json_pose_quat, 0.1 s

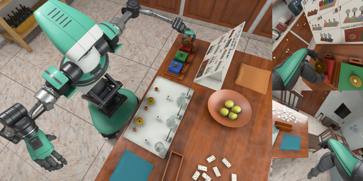R 397 -417 435, 0 0 -100, 94 -34 0, 96, tips 15 -12 123, 21 106 124, 4 106 125, -13 107 122, -28 104 102. L 413 660 101, 0 -1 -100, -58 -81 0, 59, tips 15 -10 124, 24 -84 125, 6 -84 125, -10 -39 64, -21 -39 57. Base. Camera 755 -260 1092, -36 31 -88, 78 62 -10
{"right": {"position": [0.397, -0.417, 0.435], "rotation": [0.001, 0.819, 0.574, -0.002], "gripper": 0.096, "thumb": [0.015, -0.012, 0.123], "index": [0.021, 0.106, 0.124], "middle": [0.004, 0.106, 0.125], "ring": [-0.013, 0.107, 0.122], "little": [-0.028, 0.104, 0.102]}, "left": {"position": [0.413, 0.660, 0.101], "rotation": [0.003, 0.952, -0.307, 0.001], "gripper": 0.059, "thumb": [0.015, -0.010, 0.124], "index": [0.024, -0.084, 0.125], "middle": [0.006, -0.084, 0.125], "ring": [-0.010, -0.039, 0.064], "little": [-0.021, -0.039, 0.057]}, "base": [0.000, 0.000, 0.000]}

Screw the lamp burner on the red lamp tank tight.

{"left": {"position": [0.412, 0.661, 0.100], "rotation": [0.001, 0.997, -0.073, -0.005], "middle": [0.007, -0.084, 0.125], "ring": [-0.010, -0.039, 0.066], "little": [-0.021, -0.039, 0.059]}}
